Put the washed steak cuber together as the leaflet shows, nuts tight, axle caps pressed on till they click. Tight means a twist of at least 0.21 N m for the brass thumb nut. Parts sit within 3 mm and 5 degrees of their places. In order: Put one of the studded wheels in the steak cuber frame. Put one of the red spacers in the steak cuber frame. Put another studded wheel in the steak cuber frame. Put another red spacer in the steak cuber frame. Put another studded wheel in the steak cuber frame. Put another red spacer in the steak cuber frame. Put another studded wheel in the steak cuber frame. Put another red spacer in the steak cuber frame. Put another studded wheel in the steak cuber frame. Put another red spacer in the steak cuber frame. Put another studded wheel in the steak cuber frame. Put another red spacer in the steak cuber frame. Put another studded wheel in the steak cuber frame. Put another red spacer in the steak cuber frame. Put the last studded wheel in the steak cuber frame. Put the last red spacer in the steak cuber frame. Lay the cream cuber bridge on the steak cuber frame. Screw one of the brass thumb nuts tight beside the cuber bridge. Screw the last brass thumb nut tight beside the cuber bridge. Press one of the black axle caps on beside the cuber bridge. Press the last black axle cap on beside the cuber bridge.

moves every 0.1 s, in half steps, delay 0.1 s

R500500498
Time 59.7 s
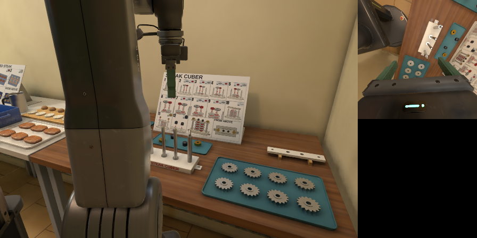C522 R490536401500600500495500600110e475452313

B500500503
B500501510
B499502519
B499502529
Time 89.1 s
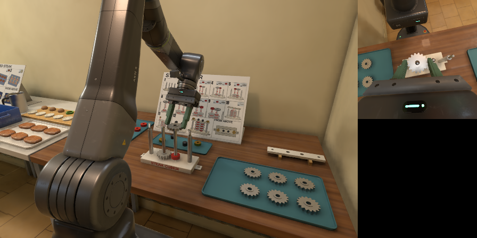C522 R491573418472582450413500549053e472469382

R500558498
R500572498
R500576498
R500572498
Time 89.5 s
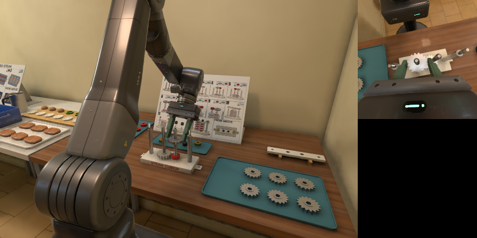C522 R491588418472582450413500548053e474475390

R500556498
R498538498500500500510
R498518498500500500504
hold
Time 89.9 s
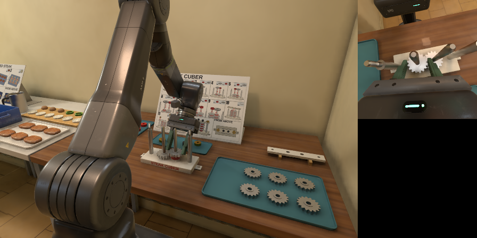C522 R491597418472582449413500548053e475480395

R500498498
R500498500
hold
hold
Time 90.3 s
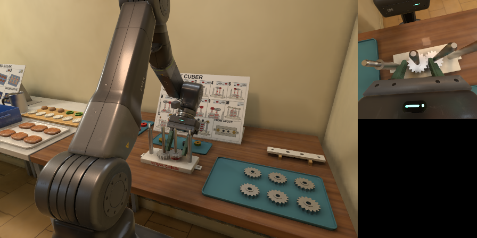C522 R491597418472582449413500548057e475480395

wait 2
R505484507
R509466518
R511444532
R505432545
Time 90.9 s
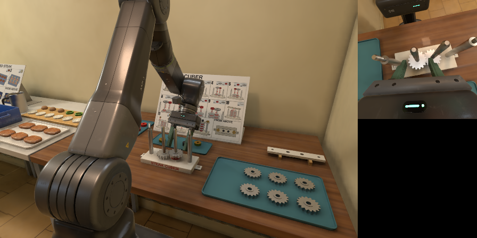C522 R492591422472582450413500548057e475478393

R468448547
R428474543
R406488539
R402492538
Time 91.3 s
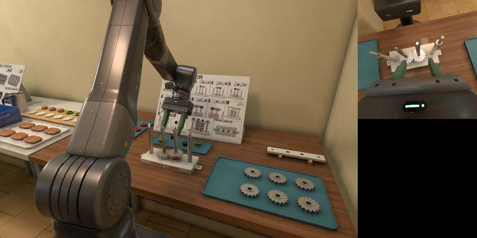C522 R480583432473582449412501548057e468478394

R402494538
R404496541502500502488
R409504546502498502500
R416512553500496500500
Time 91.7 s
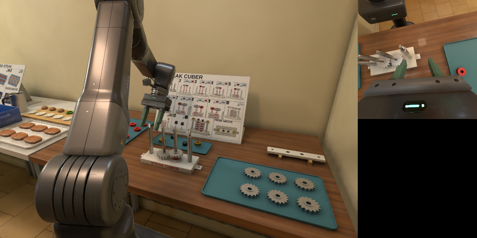C522 R459583442473582450412500548057e458480398

R421520560500494500500
R426528565502492502500
R432532566502492502500
R436534566500492500500
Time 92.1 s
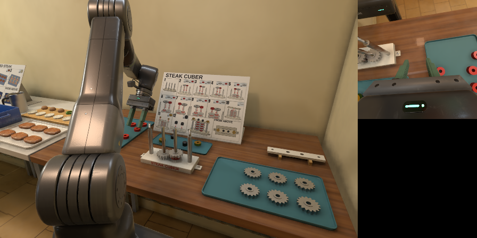C522 R443589456476582448409500542045e449491408

R444540557500494500500
R454544547502494500500
R471538530502496500500
R483526515502496502500
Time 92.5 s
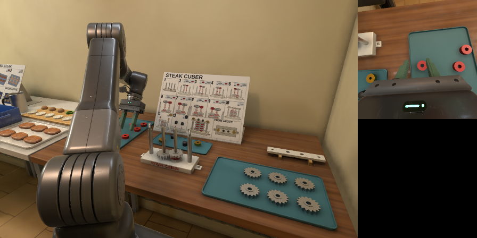C522 R432597467479582447407501538045e442504417

R495512505
R500502500500500500500
hold
hold
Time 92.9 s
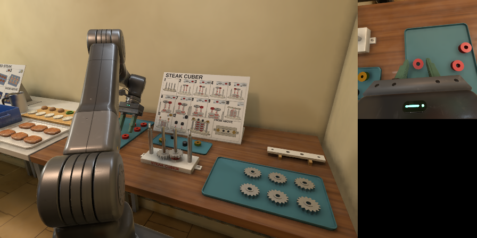C522 R432599468479582446407500537045e441506418

hold
hold
R503498496
hold
R503496496
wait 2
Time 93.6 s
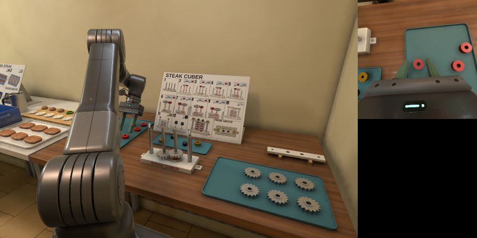C522 R432599468479582446407500537045e441505418

hold
R498512498
R496524497502500500500
R496528497
R500522498
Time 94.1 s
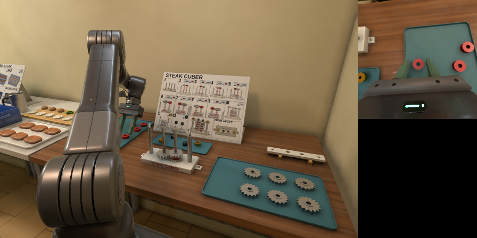C522 R431602468479582447407500537045e441507418

R500514498
hold
hold
R503496496500500500474
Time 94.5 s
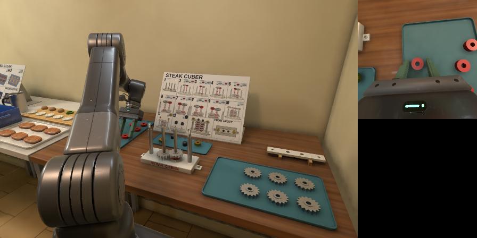C522 R431605468479582447407500537045e441508419

hold
R500498498
hold
hold
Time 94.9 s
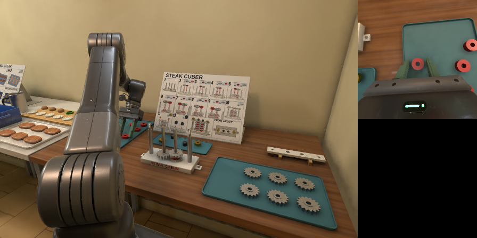C522 R431605468479582447407500537032e441508419

hold
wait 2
R502480498
R505460495
R517436483
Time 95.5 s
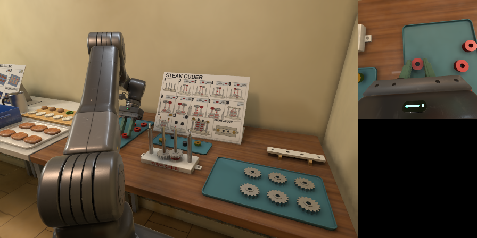C522 R431601468479582447407500537031e441506418

R532422469
R548426453
R559440441
R566446436
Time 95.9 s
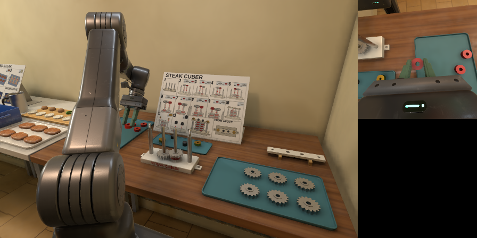C522 R441586458478582447407500537031e447492409

R568446436
R568446436
R568448434
R568448434
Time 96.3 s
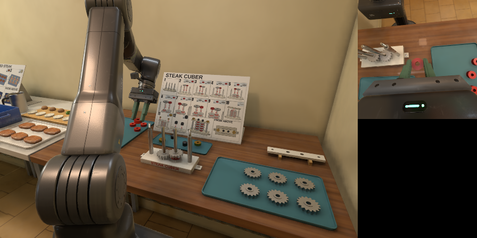C522 R455575445478582447407499537031e454479397

R568450434
R568456432
R570464433
R568482436
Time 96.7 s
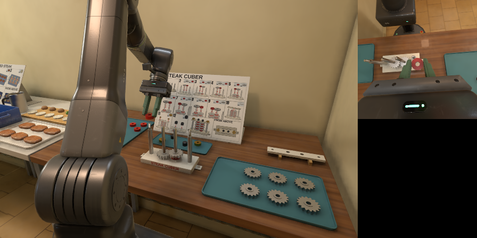C522 R470566430478582447407499537031e461470385

R560500443
R541514462
R520518479
R508512491
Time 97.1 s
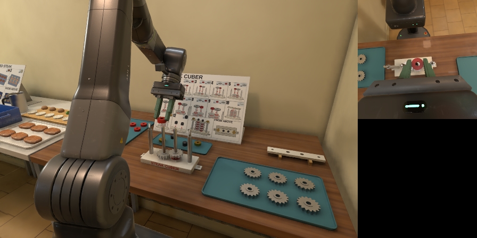C522 R479568422478582447407500537031e465468381

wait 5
R498500498
hold
hold
hold
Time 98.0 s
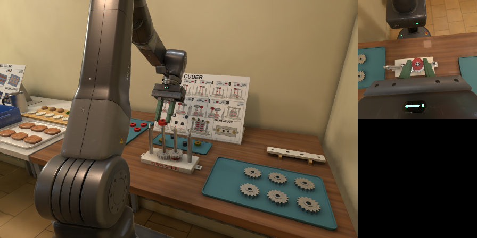C522 R479569422479582447407500537031e465468381

R500510500
R500520500
R498534498
R498544498
R498558498
